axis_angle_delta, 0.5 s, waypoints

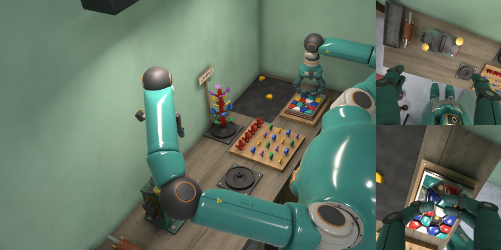R 208 -599 58, 4 -1 -100, -99 -17 -4, 15, tips 0 -16 130, 12 16 131, -12 16 131. L 501 79 308, 0 0 -100, 0 -100 0, 126, tips 0 75 145, 12 -74 147, -12 -74 147. Base. Camera 78 821 1080, 34 -70 -63, -93 -34 -13

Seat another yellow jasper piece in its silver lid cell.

right position: 11.3 -7.1 3.7; rotation: -0.45 -0.50 0.74 26.1; gripper: 0.8; thumb: 0.0 0.1 -0.1; index: 0.0 -0.5 -0.1; middle: 0.0 -0.5 -0.1
left position: 0.0 0.0 0.0
base: 0.0 0.0 0.0
